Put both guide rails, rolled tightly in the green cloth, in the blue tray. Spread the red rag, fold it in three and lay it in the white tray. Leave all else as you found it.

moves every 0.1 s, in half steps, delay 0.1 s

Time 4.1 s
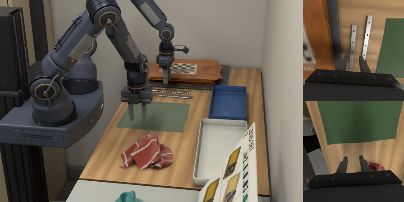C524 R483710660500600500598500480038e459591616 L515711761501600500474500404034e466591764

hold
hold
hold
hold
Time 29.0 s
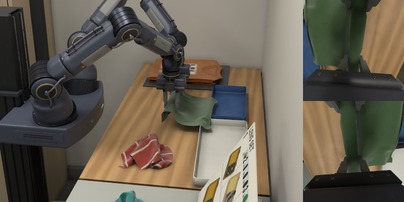C524 R514704681500600500598500480032e473605628 L521704714501600500402501520032e476593753

R413420512 L411418515
R413420512 L411420515
R413420512 L411420515
R410418513 L408420516
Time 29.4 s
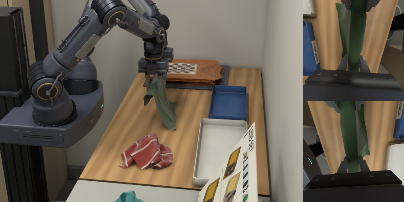C524 R499690684500600500598500480032e461592625 L506690717501600500402501520032e454581756

R420430511 L416430514
R465484503 L463482504
R516540494 L515538496
R554578488 L553578492
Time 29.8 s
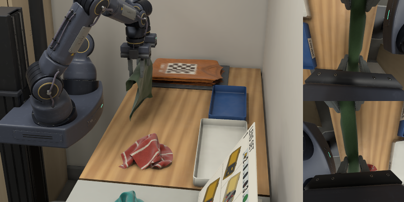C524 R482676687501600500598499480032e451584624 L488676720502600500402502520032e433576756

R564584486 L562584490
R564586486 L561584489
R562584485 L559582488e614550498
R562584485 L561582489e608556496
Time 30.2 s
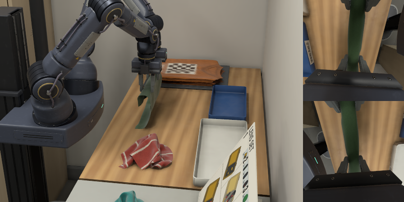C524 R494693685499600500598501480032e462592627 L500693718500600500402500520032e456582756

R564584486 L561584487
R562584485 L561582487
R560580484 L557578487
R550566488e538558505 L546564491
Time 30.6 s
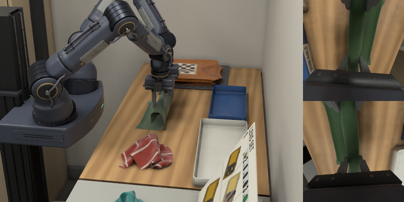C524 R506710683499600500598501480032e473604630 L513710716500600500402500520032e476593754

R537550491e530548503 L534550494
R526536492 L525538494
R521528492499502497515 L520532496501502498515
R513518495 L511520496
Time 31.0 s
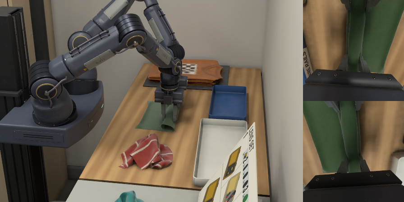C524 R514722681499600500598501480032e479614631 L521721714500600500402500520032e486602751

L503508499
hold
R498498499
hold
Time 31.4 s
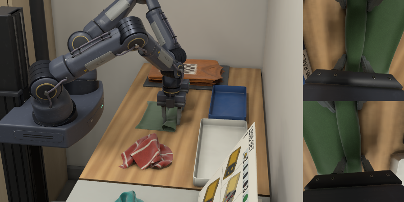C524 R516724680500600499598500479047e480615632 L522724714501600500402501520047e488604750

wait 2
R496472500 L496472498
R487448500500500500495 L488448501500500500495
R454446503 L455446510
R416468505500500500490 L419468522500500500490
